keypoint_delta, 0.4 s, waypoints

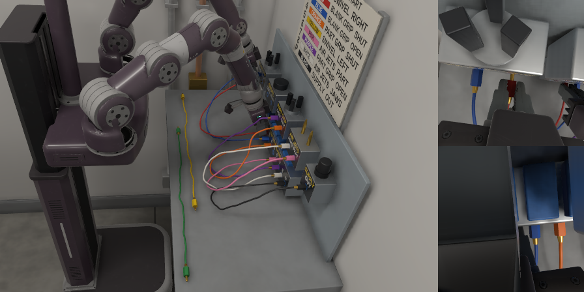R 231 825 1059, 37 93 8, 21 0 -98, 14. L 203 706 1214, 45 89 5, 10 0 -100, 13. Base. Camera 888, 6 65 76, 100 -9 0

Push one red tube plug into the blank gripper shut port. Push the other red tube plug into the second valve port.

R501501500505501487499500515 L503501499498501513500501488 B501500500
